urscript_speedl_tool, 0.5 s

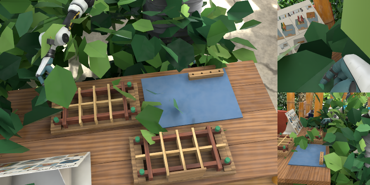R -426 1044 718, 50 61 -62, -76 -2 -64, 5, tips 17 34 124, 16 63 125, 7 45 63, -10 43 56, -22 42 51. Base. Camera 1172, -3 84 54, 100 4 0

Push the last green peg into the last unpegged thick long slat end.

speedl(in_tool([-0.020, -0.001, 0.015, 0.00, 0.00, 0.00]), a=5)
rq_move(255)
set_thumb([0.000, 0.003, -0.001])
set_index([0.000, -0.003, -0.001])
set_middle([0.000, 0.000, 0.000])
set_ring([0.000, 0.000, 0.000])
set_little([0.000, 0.000, 0.000])
set_base([0.000, 0.000, 0.000])
